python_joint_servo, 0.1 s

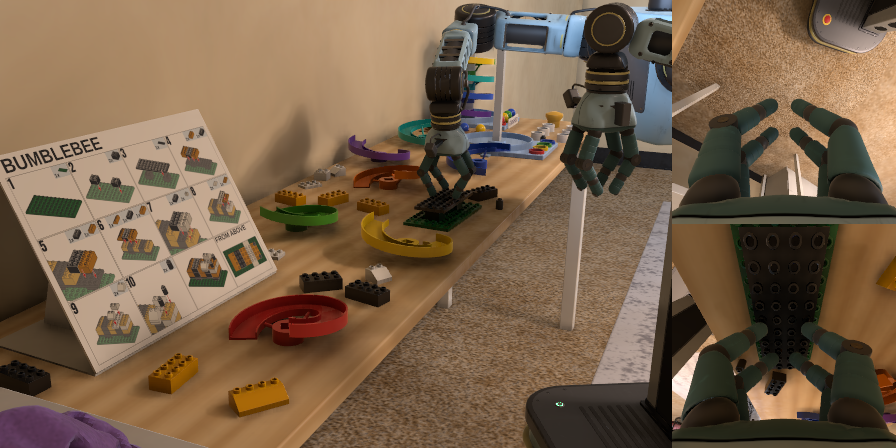R joints 96 26 -109 100 -84 82 -75, 425 -92 57, -9 -13 -99, 84 -55 -1, 34, tips 19 -25 131, 19 26 132, -19 14 129, -19 -14 129. L joints 102 103 -86 131 -81 104 -136, 308 391 190, -1 0 -100, -97 -26 1, 13, tips 18 15 131, 19 -14 131, -19 -14 131, -19 14 131. Torso joints 572. Base. Camera 774 1525 492, -7 -95 -30, -100 7 0
right.servo_j([1.682, 0.461, -1.897, 1.741, -1.468, 1.433, -1.316])
right.gripper.move(0.034)
right.move_thumb(0.019, -0.025, 0.131)
right.move_index(0.019, 0.026, 0.132)
right.move_middle(-0.019, 0.014, 0.129)
right.move_ring(-0.019, -0.014, 0.129)
left.servo_j([1.779, 1.794, -1.497, 2.291, -1.419, 1.817, -2.366])
left.gripper.move(0.013)
left.move_thumb(0.018, 0.015, 0.131)
left.move_index(0.019, -0.014, 0.131)
left.move_middle(-0.019, -0.014, 0.131)
left.move_ring(-0.019, 0.014, 0.131)
torso.move(0.572)
base.move(0.000, 0.000, 0.000)

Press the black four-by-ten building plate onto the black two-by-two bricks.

right.servo_j([1.671, 0.458, -1.904, 1.736, -1.479, 1.422, -1.315])
right.gripper.move(0.020)
right.move_thumb(0.019, -0.023, 0.130)
right.move_index(0.019, 0.020, 0.130)
right.move_middle(-0.019, 0.020, 0.130)
right.move_ring(-0.019, -0.020, 0.130)
left.servo_j([1.779, 1.792, -1.497, 2.289, -1.419, 1.817, -2.366])
left.move_thumb(0.018, 0.015, 0.132)
left.move_index(0.019, -0.014, 0.130)
left.move_ring(-0.019, 0.015, 0.132)
